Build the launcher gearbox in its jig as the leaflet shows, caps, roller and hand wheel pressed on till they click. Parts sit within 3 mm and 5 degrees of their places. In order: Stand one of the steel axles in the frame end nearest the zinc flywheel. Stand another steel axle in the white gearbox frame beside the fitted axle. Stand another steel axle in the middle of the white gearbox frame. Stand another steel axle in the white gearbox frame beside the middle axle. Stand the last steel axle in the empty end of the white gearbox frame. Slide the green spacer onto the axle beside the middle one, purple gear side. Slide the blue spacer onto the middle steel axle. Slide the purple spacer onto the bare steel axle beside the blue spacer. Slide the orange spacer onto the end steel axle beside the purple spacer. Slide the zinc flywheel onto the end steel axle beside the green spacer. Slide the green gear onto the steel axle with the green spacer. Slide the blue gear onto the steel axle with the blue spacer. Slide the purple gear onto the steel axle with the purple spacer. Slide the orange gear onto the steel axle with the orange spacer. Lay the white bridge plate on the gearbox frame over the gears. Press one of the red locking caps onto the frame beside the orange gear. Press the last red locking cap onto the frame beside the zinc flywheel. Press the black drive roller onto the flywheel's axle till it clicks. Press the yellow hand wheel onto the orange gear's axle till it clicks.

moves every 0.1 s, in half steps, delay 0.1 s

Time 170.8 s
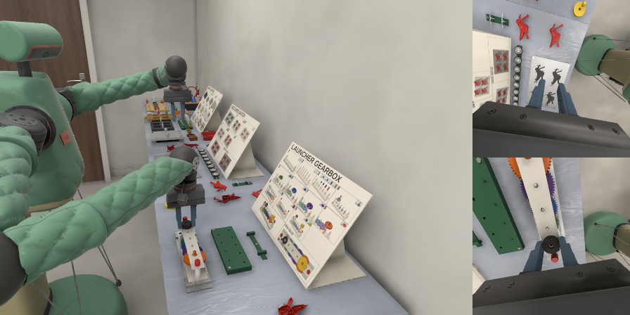C522 R467640449501600499405500469031e408584337 L443586561500600500405500470025e397556676

R498492501
R498490501
R496490502500500500500
hold
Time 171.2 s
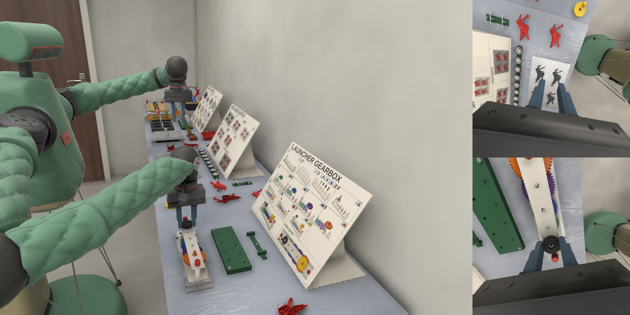C522 R467640449500600500405500469030e408585337 L443586561500600500405500470025e397556676

hold
hold
hold
hold
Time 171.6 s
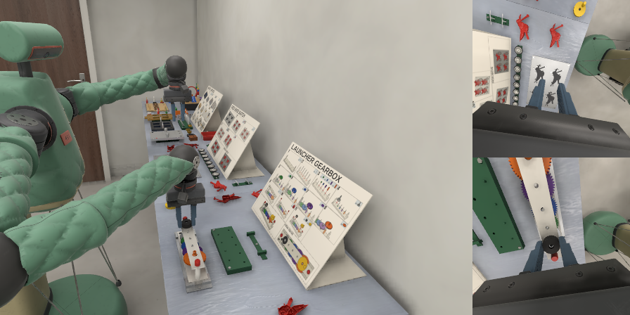C522 R467639449500600500405500469030e408584337 L443586561500600500405500470025e396556676

hold
R498498501
R498500501500500500513
R496500502
hold
